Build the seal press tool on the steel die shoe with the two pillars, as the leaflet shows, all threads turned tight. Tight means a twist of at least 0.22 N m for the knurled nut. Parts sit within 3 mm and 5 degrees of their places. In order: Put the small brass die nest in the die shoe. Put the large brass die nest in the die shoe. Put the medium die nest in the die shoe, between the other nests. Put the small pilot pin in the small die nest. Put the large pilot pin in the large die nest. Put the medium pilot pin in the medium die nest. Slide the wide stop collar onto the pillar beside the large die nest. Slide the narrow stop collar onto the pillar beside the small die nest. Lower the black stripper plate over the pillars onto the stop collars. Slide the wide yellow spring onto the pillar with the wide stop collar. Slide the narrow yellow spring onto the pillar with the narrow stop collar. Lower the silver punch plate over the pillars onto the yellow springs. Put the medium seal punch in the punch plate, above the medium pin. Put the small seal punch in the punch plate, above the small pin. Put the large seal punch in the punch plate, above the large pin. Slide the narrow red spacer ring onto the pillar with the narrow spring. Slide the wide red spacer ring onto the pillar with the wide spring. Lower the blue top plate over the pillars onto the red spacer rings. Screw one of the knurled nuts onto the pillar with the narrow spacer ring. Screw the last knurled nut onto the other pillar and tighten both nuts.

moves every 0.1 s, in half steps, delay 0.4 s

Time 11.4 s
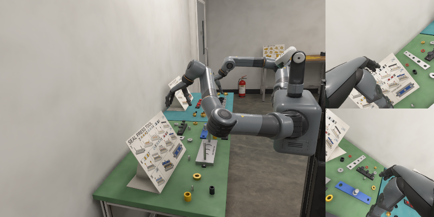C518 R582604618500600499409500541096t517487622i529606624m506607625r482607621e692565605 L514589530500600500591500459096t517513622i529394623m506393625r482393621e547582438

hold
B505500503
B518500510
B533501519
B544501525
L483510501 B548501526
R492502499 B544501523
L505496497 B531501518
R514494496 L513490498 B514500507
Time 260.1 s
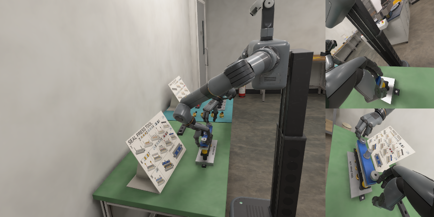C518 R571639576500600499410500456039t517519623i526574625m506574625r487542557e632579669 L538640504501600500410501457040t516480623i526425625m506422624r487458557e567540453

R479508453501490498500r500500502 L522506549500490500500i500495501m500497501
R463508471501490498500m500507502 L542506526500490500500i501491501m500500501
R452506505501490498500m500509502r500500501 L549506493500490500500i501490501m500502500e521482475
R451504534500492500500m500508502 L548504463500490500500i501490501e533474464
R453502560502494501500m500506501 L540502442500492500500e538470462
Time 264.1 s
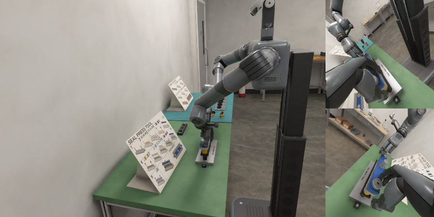C518 R560640573500600500460500408055t517515623i528593625m506579625r487540567e608556669 L549641505500600500457500410051t516485624i527418625m506416625r487460566e582531442

R549500472500490500500i500501500 L451506534498490499500m500498501
R529504455501490498500i501507501 L459508541498490499500m500497501
R506506449501490498500 L480508548500490500500i501494501m500496501e479508514
R485506457501490498500i500504501m500504501 L509506549500490500500i501490501
R463502479500490500500 L542504533500490500500i501487501m500497500
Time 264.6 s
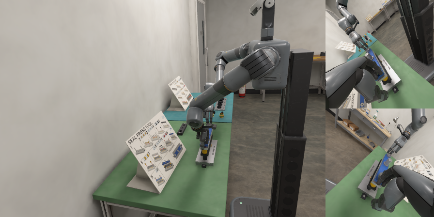C518 R571639578500600499466499406043t517515623i526570623m506578624r487540567e614554673 L539640503500600500465500406043t516485624i526424624m506427624r487460566e578533444

R448500500500492500500i500501500m500504501 L566504511498490499500i501485501
R435498519501494503500m500501501 L581504491499492497500i502484501
R438498528501494503500 L602506478499496491500i502483501
R455496536501492503500m500494499 L606506465499498491500i501489500
R473496538502492501500i499489500m500497499 L559496456499494502500i500504500m500507499
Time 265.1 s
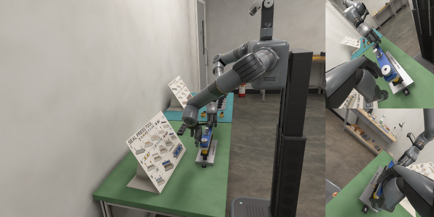C518 R569640568501600499476500403048t517515623i526578625m506582625r487540567e604554667 L536640512497600500474500403042t516485624i526430624m506422625r487460566e577532445

R488496544502494501500i499485500e495460503 L519496454500492500500i499508500m500510499
R505500550501492498500i498482500e511466516 L487498462499492497500i499508500m500504500
R531502548501490498500i498478499e520476521 L461498479499492497500m500501500
R562502535501490498500i498476498 L451494497498494499500i500502500m500499500
R578498513500490500500i499491499 L443492509499492504500
